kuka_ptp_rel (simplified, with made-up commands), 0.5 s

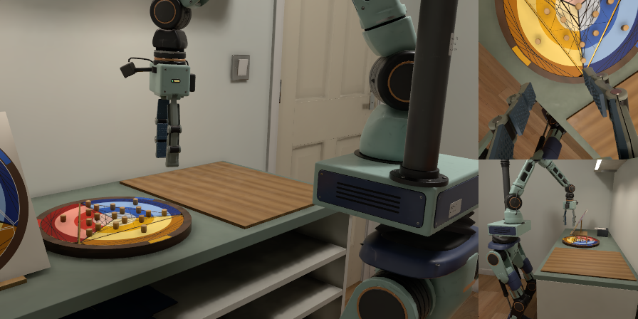R joints -39 22 -7 111 4 46 -36, 410 245 180, 2 1 -100, 91 -41 1, 70. Torso joints 397. Base. Camera -410 918 410, 66 -72 -22, -73 -68 4

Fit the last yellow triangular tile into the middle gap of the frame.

PTP_REL {A1 -0.13, A2 -1.67, A3 0.00, A4 1.95, A5 -0.24, A6 -0.32, A7 0.20}
